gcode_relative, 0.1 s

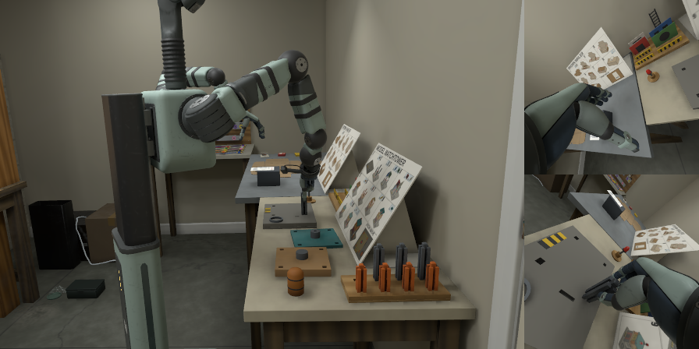R 468 -46 884, -2 8 -100, 58 82 6, 9, tips 13 25 104, 13 56 106, 5 37 59, -8 35 53. L 422 255 1073, 0 0 -100, -100 0 0, 81, tips 13 10 103, 18 -89 104, 3 -89 105, -11 -90 102. Base. Camera -286 -1162 1267, 46 86 -22, 88 -47 -4

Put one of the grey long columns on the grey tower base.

T1 G91 G1 X0.0 Y0.0 Z0.0 A0.0 B0.0 C0.0 S10.9
T1 M100 (thumb) 0.1 -1.1 0.1
T1 M100 (index) 0.0 1.5 0.1
